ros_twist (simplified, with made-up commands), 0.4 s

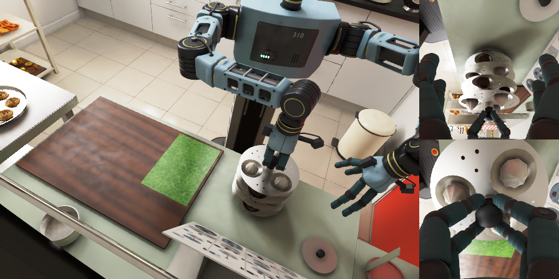R 517 -15 197, 0 0 -100, 98 -21 0, 8, tips 19 -12 130, 19 12 129, -19 13 129, -19 -12 130. L 566 171 190, -10 -37 -92, 97 -26 0, 112, tips 19 66 131, 19 -66 131, -19 -66 131, -19 66 131. Base. Camera 973 -187 776, -65 -1 -76, -12 99 9

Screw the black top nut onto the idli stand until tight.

right_twist: {linear: {x: -0.001, y: -0.002, z: 0.000}, angular: {x: 0.00, y: 0.01, z: -2.22}}
right_gripper: {position: 0.000}
right_thumb: {thumb_x: 0.000, thumb_y: 0.000, thumb_z: 0.000}
right_index: {index_x: 0.000, index_y: 0.002, index_z: -0.002}
right_middle: {middle_x: 0.000, middle_y: 0.000, middle_z: 0.000}
right_ring: {ring_x: 0.000, ring_y: 0.000, ring_z: -0.002}
left_twist: {linear: {x: 0.000, y: 0.000, z: 0.000}, angular: {x: 0.00, y: 0.00, z: 0.00}}
left_gripper: {position: 0.112}
left_thumb: {thumb_x: 0.000, thumb_y: 0.000, thumb_z: 0.000}
left_index: {index_x: 0.000, index_y: 0.000, index_z: 0.000}
left_middle: {middle_x: 0.000, middle_y: 0.000, middle_z: 0.000}
left_ring: {ring_x: 0.000, ring_y: 0.000, ring_z: 0.000}
cmd_vel: {linear: {x: 0.000, y: 0.000}, angular: {z: 0.000}}
